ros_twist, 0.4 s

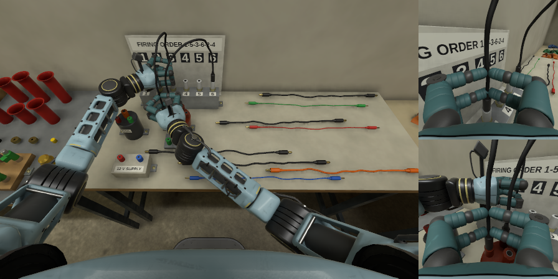R 558 165 149, 87 50 -1, 50 -87 0, 0, tips 19 -8 108, 19 8 109, -19 9 109, -19 -8 109. L 691 129 175, 64 -77 0, -77 -64 0, 0, tips 19 7 109, 19 -9 109, -19 -6 108, -19 7 108. Base. Head 0 57. Camera 122 1 571, 54 0 -84, 0 -100 0

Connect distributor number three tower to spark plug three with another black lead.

right_twist: {linear: {x: -0.002, y: 0.002, z: 0.004}, angular: {x: 0.00, y: 0.00, z: 0.00}}
right_gripper: {position: 0.000}
right_thumb: {thumb_x: 0.000, thumb_y: 0.000, thumb_z: 0.000}
right_index: {index_x: 0.000, index_y: 0.000, index_z: 0.000}
right_middle: {middle_x: 0.000, middle_y: 0.000, middle_z: 0.000}
right_ring: {ring_x: 0.000, ring_y: 0.000, ring_z: 0.000}
left_twist: {linear: {x: -0.002, y: 0.001, z: 0.003}, angular: {x: 0.00, y: 0.00, z: 0.00}}
left_gripper: {position: 0.000}
left_thumb: {thumb_x: 0.000, thumb_y: 0.000, thumb_z: 0.000}
left_index: {index_x: 0.000, index_y: 0.000, index_z: 0.000}
left_middle: {middle_x: 0.000, middle_y: 0.000, middle_z: 0.000}
left_ring: {ring_x: 0.000, ring_y: 0.000, ring_z: 0.000}
cmd_vel: {linear: {x: 0.000, y: 0.000}, angular: {z: 0.000}}
head: {pan: 0.00, tilt: 0.00}
